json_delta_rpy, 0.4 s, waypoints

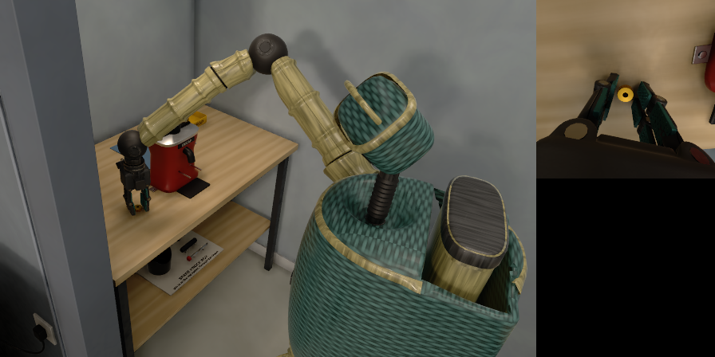R 782 -169 23, 0 0 -100, -59 -81 0, 34. Base. Camera 58 809 991, 24 -79 -57, -93 -35 10

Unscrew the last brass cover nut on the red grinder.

{"arm": {"position": {"x": 0.3, "y": -0.2, "z": 14.8}, "rotation": {"roll": 0.0, "pitch": 0.0, "yaw": -0.9}, "grip": 0.33}}
